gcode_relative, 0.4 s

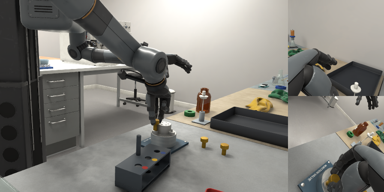R 412 -205 94, 1 0 -100, 40 92 0, 16, tips 17 31 123, 25 63 124, 6 63 124, -14 42 56. L 541 152 216, 43 -64 -64, -90 -29 -32, 96, tips 17 13 122, 29 -106 123, 6 -107 125, -18 -107 121. Base. Camera 341 -972 337, 4 98 -21, 100 -3 4

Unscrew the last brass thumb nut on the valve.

T1 G91 G1 X0.3 Y-0.7 Z0.0 A0.3 B0.2 C35.2 S0.1
T1 M100 (thumb) 0.7 10.3 -7.2
T1 M100 (index) 0.1 -5.4 -3.0
T1 M100 (middle) 0.0 -6.1 -4.2
